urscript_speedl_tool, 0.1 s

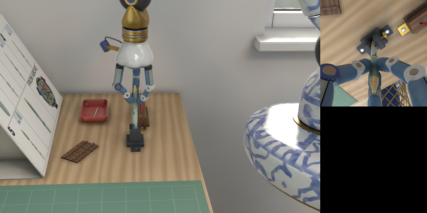R -52 491 1068, -1 100 0, 89 1 45, 7, tips 0 -11 145, 10 6 147, -10 7 146. Camera 616, 1 43 90, 100 -2 0

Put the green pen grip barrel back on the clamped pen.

speedl(in_tool([0.000, 0.000, 0.000, 0.00, 0.00, 0.00]), a=5)
rq_move(255)
set_thumb([0.000, 0.000, 0.000])
set_index([0.000, 0.000, 0.000])
set_middle([0.000, 0.000, 0.000])
